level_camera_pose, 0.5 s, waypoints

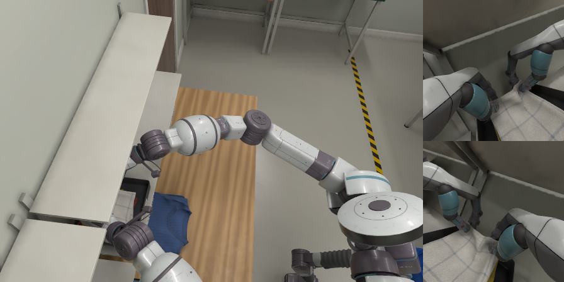R -318 1022 512, -42 87 -27, -86 -47 -19, 0, tips 22 51 151, 30 72 154, 6 72 153. L -327 1021 413, -38 87 32, 83 47 -30, 0, tips 24 -52 151, 30 -72 154, 5 -71 153. Base. Camera 2194, 5 81 58, 100 -7 0
R421755378458587473414453481000t500500500i500500500m500500500 L418755353462587532583547470000t500500500i500500500m500500500 B500500500

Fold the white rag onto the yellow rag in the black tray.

R416760378461589475411457483000t502517494i499485494m500494497 L414760353466589531585543470000t500483493i499515494m500504498
